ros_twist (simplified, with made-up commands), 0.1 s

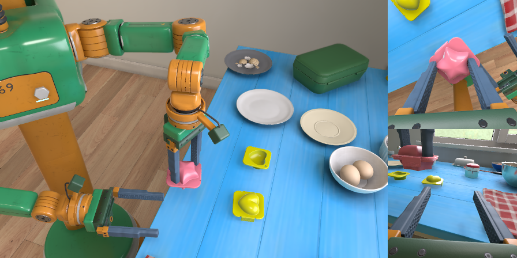R 415 178 63, 50 87 -2, 87 -50 -1, 74. L 380 264 128, 1 -2 -100, 42 -91 2, 54. Camera 786 83 656, -66 32 -68, 44 90 0

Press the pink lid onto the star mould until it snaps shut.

right_twist: {linear: {x: -0.083, y: -0.149, z: 0.003}, angular: {x: -0.01, y: -0.04, z: -0.01}}
right_gripper: {position: 0.078}
left_twist: {linear: {x: -0.147, y: 0.170, z: -0.020}, angular: {x: 0.00, y: 0.00, z: 0.00}}
left_gripper: {position: 0.044}
